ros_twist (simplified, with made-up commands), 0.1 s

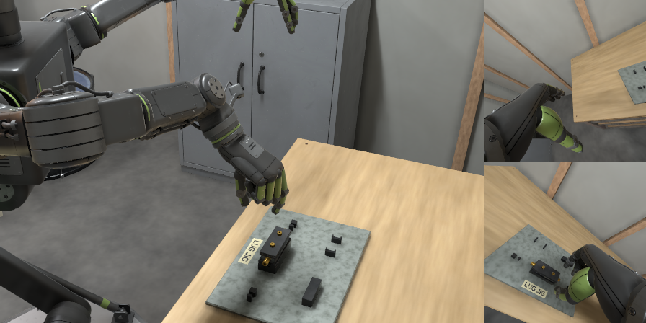R 517 -196 135, 1 0 -100, 93 -37 1, 27, tips 15 17 124, 15 76 125, 7 44 75, -10 40 66, -21 39 59. L 517 168 344, 0 0 -100, -100 0 0, 96, tips 15 12 123, 21 -106 124, 4 -106 125, -13 -107 122, -28 -104 102. Camera 507 -1070 737, -2 86 -51, 100 3 1

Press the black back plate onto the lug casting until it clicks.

right_twist: {linear: {x: -0.048, y: -0.014, z: 0.051}, angular: {x: 0.01, y: 0.05, z: 0.00}}
right_gripper: {position: 0.026}
right_thumb: {thumb_x: 0.000, thumb_y: 0.000, thumb_z: 0.000}
right_index: {index_x: 0.000, index_y: 0.000, index_z: 0.000}
right_middle: {middle_x: 0.000, middle_y: 0.000, middle_z: 0.000}
right_ring: {ring_x: 0.000, ring_y: 0.000, ring_z: 0.000}
right_little: {little_x: 0.000, little_y: 0.000, little_z: 0.000}
left_twist: {linear: {x: 0.000, y: 0.000, z: 0.000}, angular: {x: 0.00, y: 0.00, z: 0.00}}
left_gripper: {position: 0.096}
left_thumb: {thumb_x: 0.000, thumb_y: 0.000, thumb_z: 0.000}
left_index: {index_x: 0.000, index_y: 0.000, index_z: 0.000}
left_middle: {middle_x: 0.000, middle_y: 0.000, middle_z: 0.000}
left_ring: {ring_x: 0.000, ring_y: 0.000, ring_z: 0.000}
left_little: {little_x: 0.000, little_y: 0.000, little_z: 0.000}
